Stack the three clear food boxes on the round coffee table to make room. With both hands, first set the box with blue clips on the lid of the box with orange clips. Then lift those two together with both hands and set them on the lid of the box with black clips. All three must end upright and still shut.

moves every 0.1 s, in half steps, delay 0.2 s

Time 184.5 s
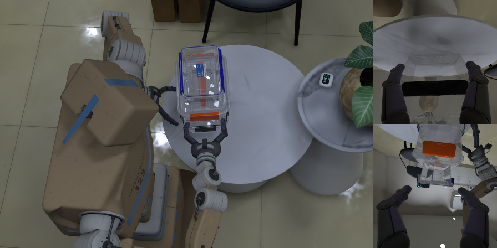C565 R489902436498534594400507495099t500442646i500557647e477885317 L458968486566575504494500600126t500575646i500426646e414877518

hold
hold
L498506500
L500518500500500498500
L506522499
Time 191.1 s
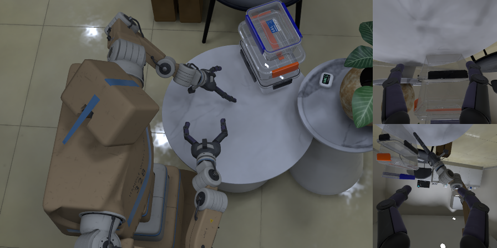C565 R489902436498533594400507495099t500442646i500557647e477885317 L508956502563574524465500594126t500575646i500426646e419881517

hold
hold
hold
hold
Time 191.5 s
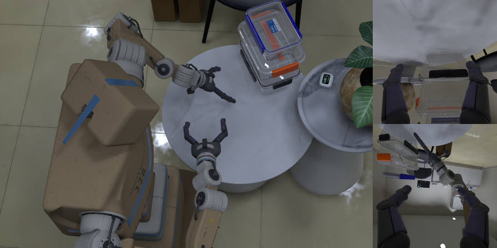C565 R489902436498534594400507495099t500442646i500557647e477885317 L507956502563574524465500594126t500575646i500426646e419881517

hold
hold
hold
hold
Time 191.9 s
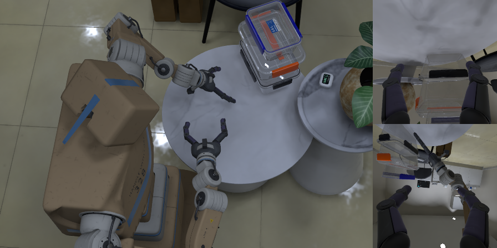C565 R489902436498533594400507495099t500442646i500557647e477885317 L507956502563574524465500594126t500575646i500426646e419881517

done
